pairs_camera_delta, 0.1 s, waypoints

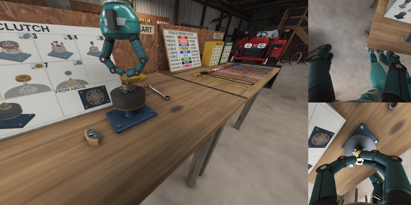R -76 -76 289, 0 87 50, 99 6 -10, 8, tips 0 -15 130, 12 9 130, -12 13 132. L -489 -132 -203, 0 87 50, 70 -36 62, 126, tips 0 75 145, 12 -74 147, -12 -74 147. Base. Head -46 30. Camera 211, 0 -87 -50

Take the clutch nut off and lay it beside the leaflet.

R: position x=+9 y=-9 z=+37 rotation rx=+0.0 ry=+12.5 rz=+7.1 grip=-8 thumb thumb_x=+0 thumb_y=+3 thumb_z=-2 index index_x=+0 index_y=-1 index_z=-1 middle middle_x=+0 middle_y=-5 middle_z=-2 | L: position x=+0 y=+0 z=+1 rotation rx=-0.2 ry=-0.1 rz=+0.0 | base forward=+0 left=+0 turn_left=+0.0 | head pan=+0.5 tilt=-0.2
